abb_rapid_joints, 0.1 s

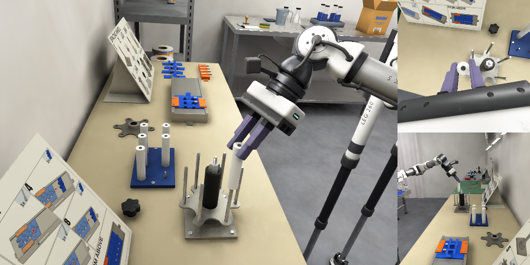R joints -67 95 72 121 108 85 -61, 764 56 243, 59 6 -81, 11 -99 0, 22. Torso joints 672. Camera 1017 438 546, -34 -78 -52, -93 36 7
MoveAbsJ [-66.8,95.3,71.8,120.9,107.6,84.9,-60.6], vmax, fine, tool0;
g_MoveTo 21.6;
Set_torso [671.7];

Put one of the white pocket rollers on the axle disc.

MoveAbsJ [-67.0,94.3,73.3,121.7,109.2,84.1,-61.0], vmax, fine, tool0;
g_MoveTo 0.0;
